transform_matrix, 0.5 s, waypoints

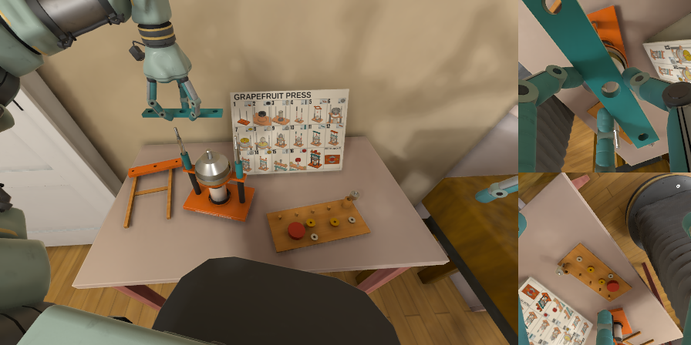R 333 -370 340, 0 0 -100, -64 77 0, 142, tips 0 -82 147, 71 41 147, -71 41 147. L 509 291 332, 3 1 -100, 98 19 3, 42, tips 0 27 150, 26 -15 147, -27 -14 147. Base. Camera 103 15 599, 67 14 -73, 20 -98 0
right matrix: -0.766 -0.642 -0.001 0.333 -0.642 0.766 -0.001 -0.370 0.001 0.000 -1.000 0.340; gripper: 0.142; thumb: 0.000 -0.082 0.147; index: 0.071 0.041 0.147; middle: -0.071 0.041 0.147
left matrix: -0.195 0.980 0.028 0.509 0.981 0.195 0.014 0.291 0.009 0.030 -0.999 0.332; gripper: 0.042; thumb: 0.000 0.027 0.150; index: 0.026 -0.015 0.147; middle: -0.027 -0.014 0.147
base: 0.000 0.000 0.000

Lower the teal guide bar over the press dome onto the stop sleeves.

right matrix: -0.766 -0.642 -0.001 0.333 -0.642 0.766 0.000 -0.371 0.001 0.001 -1.000 0.340
left matrix: 0.019 0.999 0.036 0.487 1.000 -0.020 0.013 0.230 0.014 0.035 -0.999 0.324; gripper: 0.028; thumb: 0.000 0.019 0.148; index: 0.024 -0.009 0.145; middle: -0.023 -0.008 0.145
